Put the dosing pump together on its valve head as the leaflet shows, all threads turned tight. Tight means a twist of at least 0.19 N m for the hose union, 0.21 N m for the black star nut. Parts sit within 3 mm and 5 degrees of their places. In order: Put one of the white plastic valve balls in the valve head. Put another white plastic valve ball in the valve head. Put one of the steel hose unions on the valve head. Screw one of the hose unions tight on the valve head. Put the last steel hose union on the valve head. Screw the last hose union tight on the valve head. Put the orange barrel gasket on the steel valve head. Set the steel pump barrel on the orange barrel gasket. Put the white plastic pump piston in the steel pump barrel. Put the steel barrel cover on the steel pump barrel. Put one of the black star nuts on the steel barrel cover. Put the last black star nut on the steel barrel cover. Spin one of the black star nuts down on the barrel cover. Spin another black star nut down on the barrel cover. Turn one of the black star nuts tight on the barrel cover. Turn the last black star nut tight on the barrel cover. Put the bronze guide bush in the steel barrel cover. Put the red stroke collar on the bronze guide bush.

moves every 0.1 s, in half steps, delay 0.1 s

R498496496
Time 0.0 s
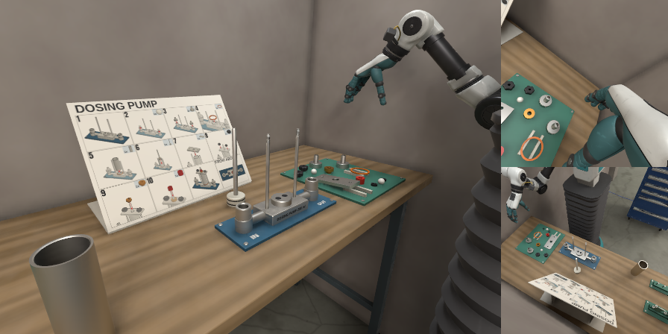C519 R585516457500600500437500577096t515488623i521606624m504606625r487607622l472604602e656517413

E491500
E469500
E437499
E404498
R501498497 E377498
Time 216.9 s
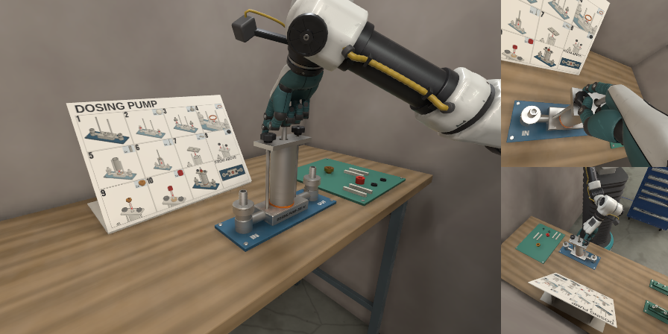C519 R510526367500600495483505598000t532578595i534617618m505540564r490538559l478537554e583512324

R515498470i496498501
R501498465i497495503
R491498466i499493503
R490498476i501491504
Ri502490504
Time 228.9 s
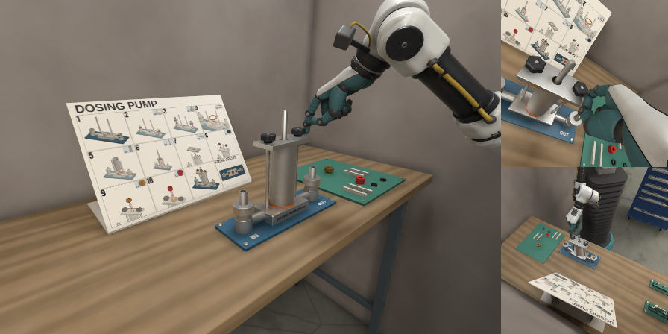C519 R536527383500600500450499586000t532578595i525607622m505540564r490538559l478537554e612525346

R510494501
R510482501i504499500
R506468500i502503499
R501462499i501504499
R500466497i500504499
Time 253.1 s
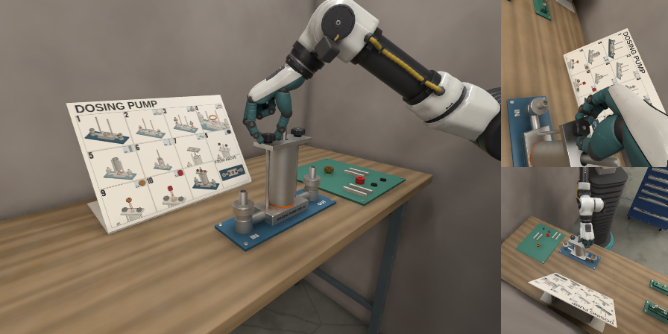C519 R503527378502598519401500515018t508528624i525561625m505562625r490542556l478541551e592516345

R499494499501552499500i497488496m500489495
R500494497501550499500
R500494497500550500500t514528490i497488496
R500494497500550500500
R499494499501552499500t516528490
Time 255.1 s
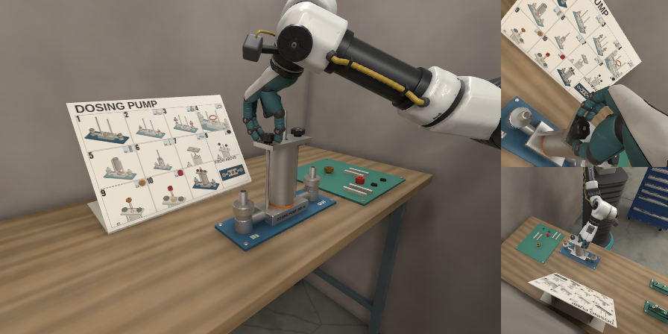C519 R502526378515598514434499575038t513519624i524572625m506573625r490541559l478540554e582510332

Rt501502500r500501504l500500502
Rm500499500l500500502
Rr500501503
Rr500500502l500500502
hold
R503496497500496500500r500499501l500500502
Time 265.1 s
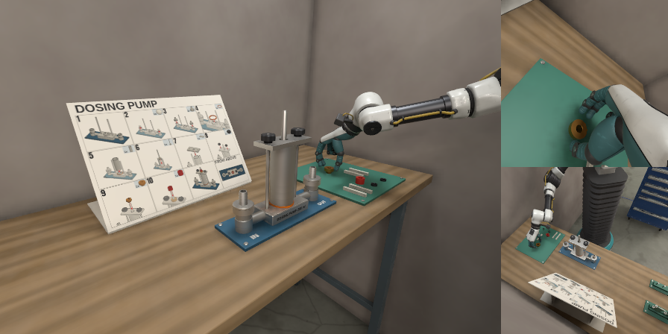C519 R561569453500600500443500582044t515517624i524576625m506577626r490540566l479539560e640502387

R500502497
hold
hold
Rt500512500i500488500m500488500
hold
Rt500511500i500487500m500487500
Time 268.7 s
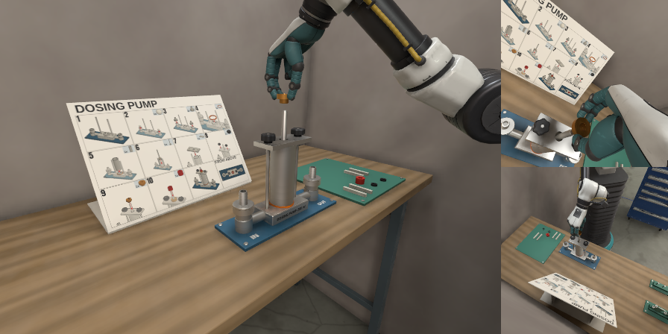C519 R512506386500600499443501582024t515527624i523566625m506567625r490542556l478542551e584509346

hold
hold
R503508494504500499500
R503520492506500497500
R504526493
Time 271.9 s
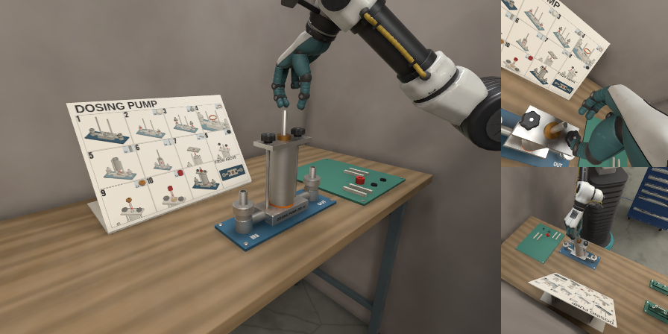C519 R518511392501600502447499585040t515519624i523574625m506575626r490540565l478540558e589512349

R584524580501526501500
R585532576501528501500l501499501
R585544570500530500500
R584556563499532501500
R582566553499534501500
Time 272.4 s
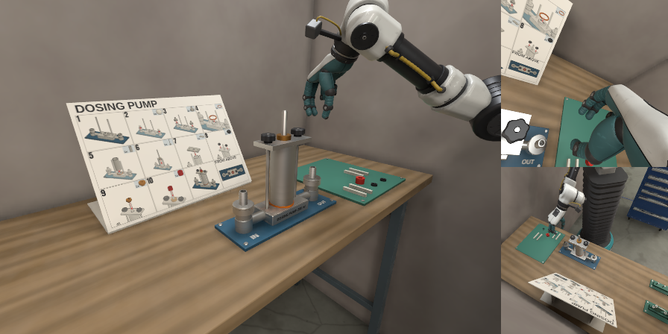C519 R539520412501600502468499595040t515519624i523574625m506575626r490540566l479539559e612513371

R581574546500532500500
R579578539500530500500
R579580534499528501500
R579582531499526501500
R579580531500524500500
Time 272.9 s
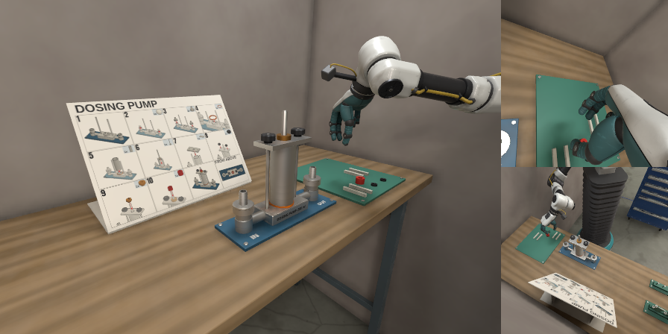C519 R559540423500600501494499600040t515519624i523574625m506575626r490540566l479539560e638507383

R578574532500520500500
R572566529500516500500
R557552522500510500500
R537536514500506500500
R516518507
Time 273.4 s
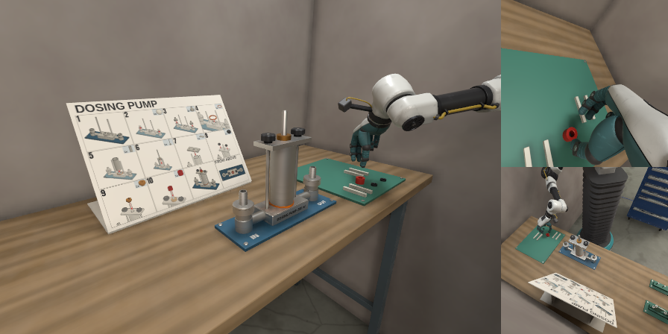C519 R576558430500600500508500600040t515519624i523574625m506575626r490540566l479539560e653498388

R504504501
hold
hold
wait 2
R497498497
R496498499
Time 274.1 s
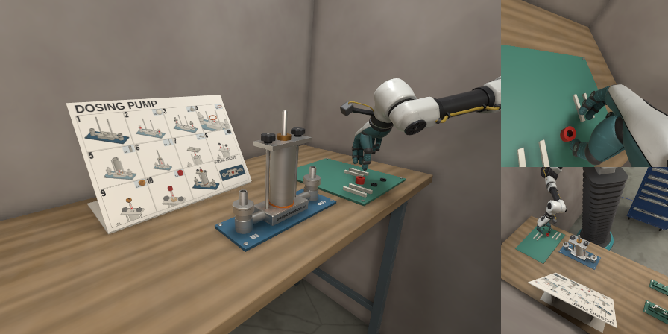C519 R578559431500600500509500600040t515519624i523574625m506575626r490540566l479539560e654498388

hold
R499496499
hold
hold
R501518496
R506538494
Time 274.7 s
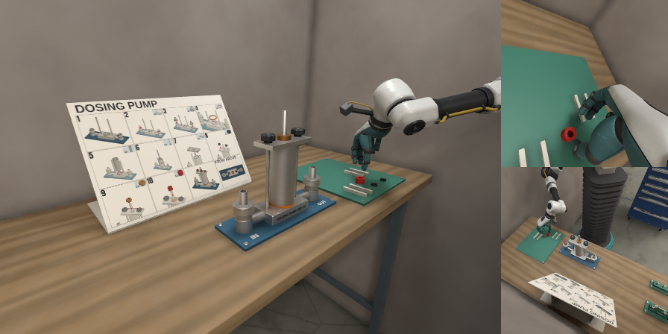C519 R577559431500600500509500600040t515519624i523574625m506575626r490540566l479539560e654498388

R504548493
R501542496
R500534497
R499524499
R499512499
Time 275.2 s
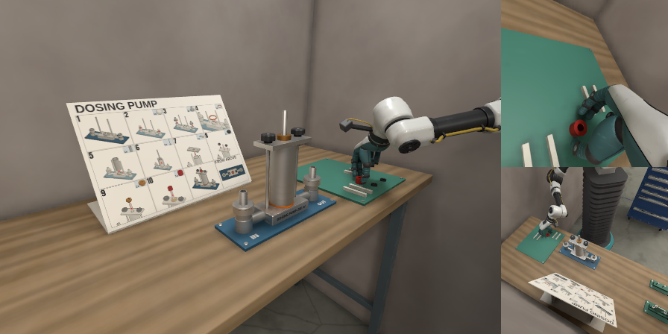C519 R578569430500600500509500600040t515519624i523574625m506575626r490540566l479539560e653507380

hold
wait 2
Rt500504501i500496500m500495500
hold
Rt500504500i500496500m500495500
Rt500505500i500496500m500495500
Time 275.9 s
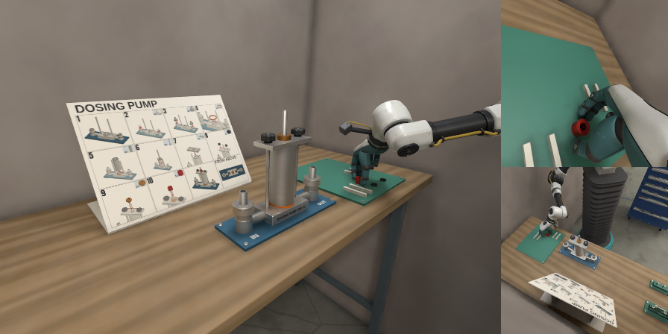C519 R578571430500600500509500600034t515522625i523571625m506571626r490540566l479539560e652509379

Rt500505500i500496500m500495500
Rt500504500i500496500m500495500
Rt500505500i500496500m500494500
Rt500505500i500496500m500494500
Rt500500499i500495500m500500499
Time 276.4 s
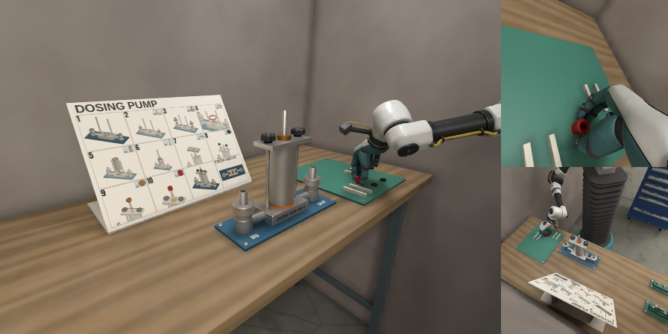C519 R578571430500600500509500600022t515528625i523566625m506564626r490540566l479539560e652509379

Rt500500499i500495500
Rt500507499i500499500m500496499
Rt501513498i500499499m500493499r500501498l500500498
Rt501512498m500494499r500500497
Rt501511497i499497498m500494497r500500497l501500497
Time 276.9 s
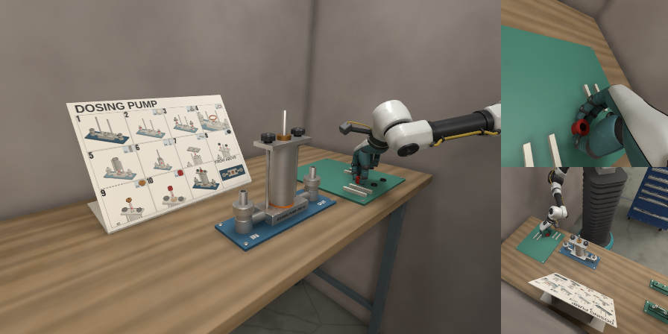C519 R578571430500600500509500600020t515528625i524563626m506563626r490540566l479539559e652509379

R499490499t500511497i499495499m500493497r500500497
R496474496i499495499r500500497l501501497
R483456489500498500500r500500497
R466442478500494500500r500500497l500500498
R446428466500488500500t500512497m500492497r500501497l500500498
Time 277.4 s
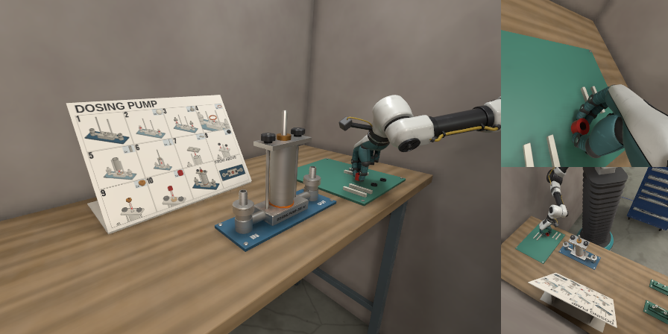C519 R577567430500600500509500600019t516529625i524563625m506563626r490540561l479540555e652507381

R431414459501484501500l500500498
R422404456503482500500r500501498l500501498
R421400458501482499500r500501498
R422398459501482499500l500501499
R423396461503480500500t500513496r499501499l500501499
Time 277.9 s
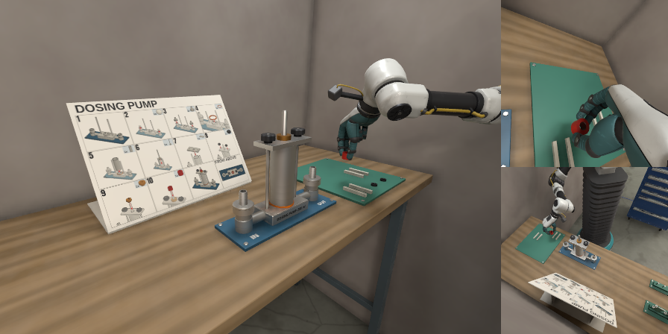C519 R561546421500600501496499600019t516529625i524563625m507563626r490541557l479541552e641510380

R425396459503478500500i499495498r499501499
R425398459503480500500
R423400455501480501500m499491496r500501499
R419406448501482501500
R415416441500484500500t500514497
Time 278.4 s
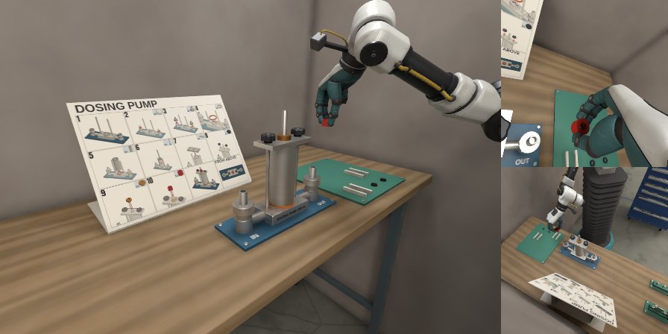C519 R542521411499600503479497598018t516529624i524563625m506563626r490542556l478542551e616514371

R411432431499486499500t499514496r500501500
R411450423499488499500
R413470417497492500500
R428488425497494500500
R449502444
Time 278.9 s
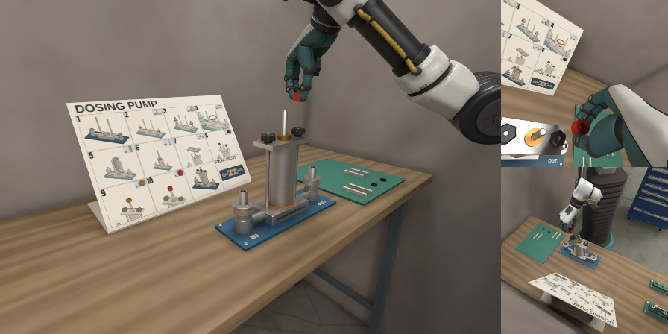C519 R519507394500600502468498595018t516530625i523563625m506562625r490543556l478542551e586509349

R473506468
R490504484
R499498496499500501500
hold
hold
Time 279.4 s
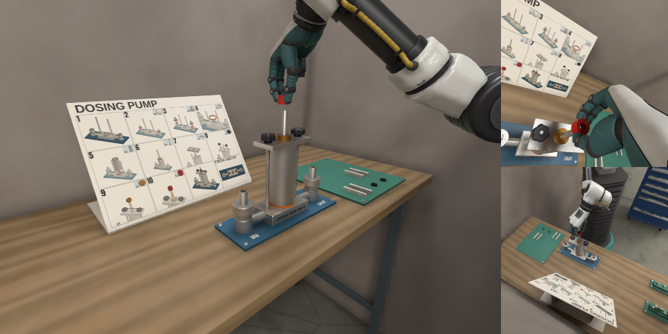C519 R512508386500600501466499594018t515530625i523563625m506562625r490543556l478542551e580507341

hold
hold
R504498496
hold
hold
R503494497
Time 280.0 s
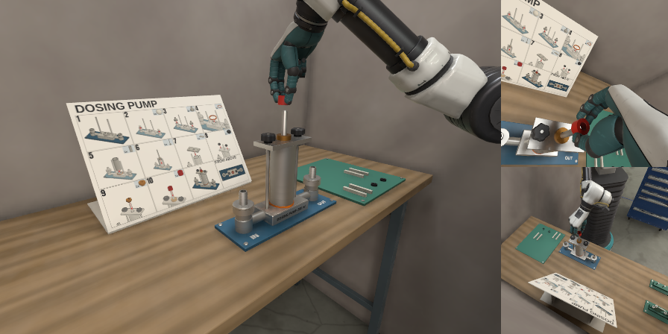C519 R512508386499600500466500594018t515530625i523563625m506562625r490543556l478542551e581508341

hold
hold
R503506497501500496500
R503518497503500494500
R503524497
R503522497
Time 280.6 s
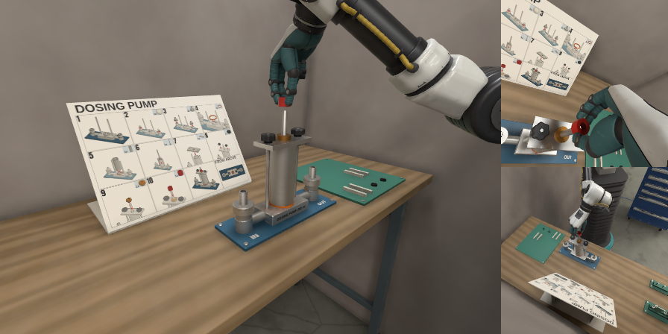C519 R512510386502600501466500594018t515530625i523563625m506562625r490543556l478542551e581508341

R503528497
R503536497
R503540497
R501538499
R501532499
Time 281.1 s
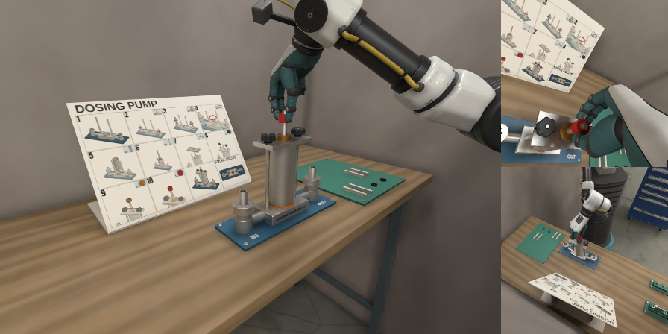C519 R512518386502600501466499594018t515529625i523563625m506562625r490543556l478542551e585511340

R501522499t498514496m500490496
R503510497
hold
R503496497500500500500
hold
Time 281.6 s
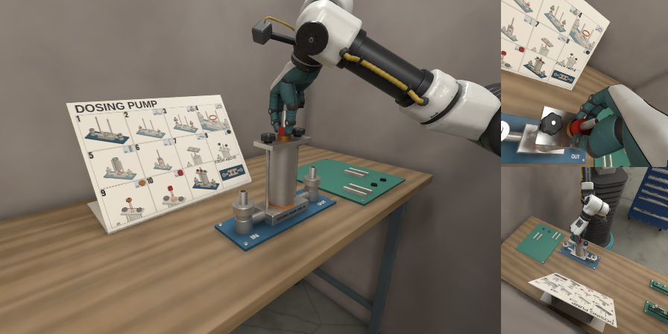C519 R512524386502600501466500594018t515530625i523563625m506562625r490543556l478542551e587513339

R501496499
hold
Rt500507498i500498499m500495498
Rt500501500i500500501m500499500
Rt500498500i500502500m500502500
Rt500496500i500504500m500504500
R503486497t500490500i500511500m500512500r500499502l500499501
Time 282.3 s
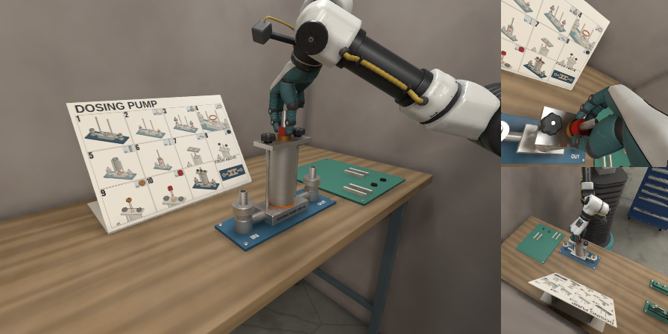C519 R512524386502600501466500594022t515527625i524564625m506564626r490543556l478542551e587513340

R503466497t500479499i500523500m500522499r500500504l501497503
R503436497t500474499i500526500m500523500r500499505l501498505
R506410497503500500500t500481500m500519500r500497505l500499503
R517400497507500501500t500491500m500510500r500497504l500500502
R533408496513500504500i500502500r500498503l500501503
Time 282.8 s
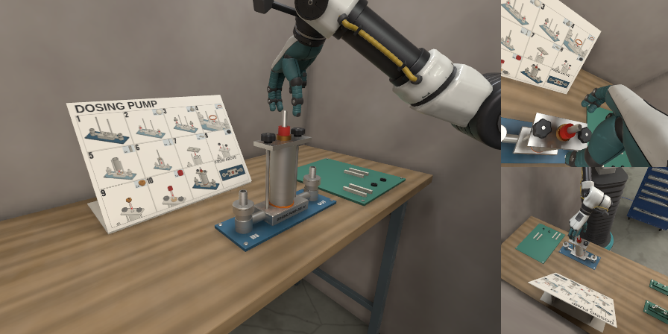C519 R513513386502600502466499594075t515501624i524592625m506590626r490541561l479539555e583510340

R555428490518500510500r500500502
R579448483524500513500r500500502l500500503
R589474478526500511500
R582498477524500510500r500500501
R559518480518500507500l501500501
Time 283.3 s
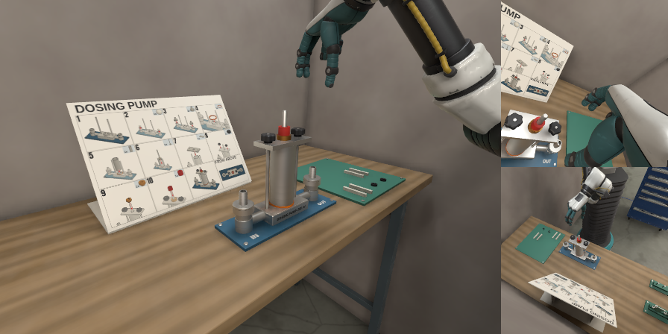C519 R529498384493598520467479592080t515499624i524594625m506594625r490540565l478539559e587514336

R534532486513500504500
R516530493
hold
R503502497
hold
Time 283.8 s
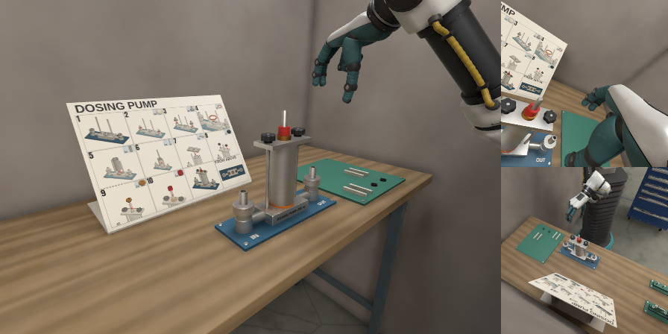C519 R535503382490596528468471590080t515499624i524594625m506594625r490540566l479539560e599522330

hold
R500496497501500501500
hold
hold
hold
hold
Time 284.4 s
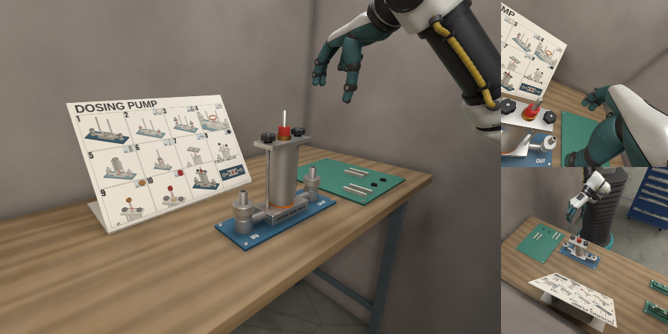C519 R535503382490595528468470590080t515499624i524594625m506594625r490540566l479539560e599523330

hold
hold
hold
hold
hold
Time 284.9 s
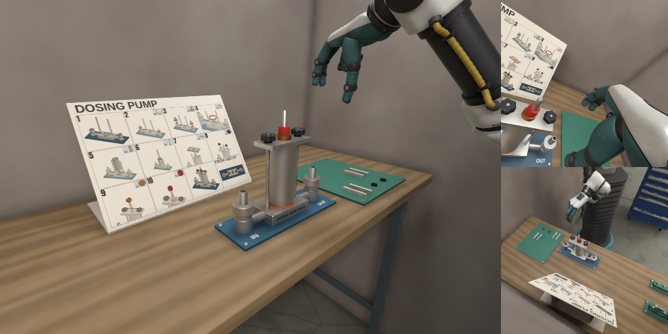C519 R535503382490595528468470590080t515499624i524594625m506594625r490540566l479539560e599523330

done
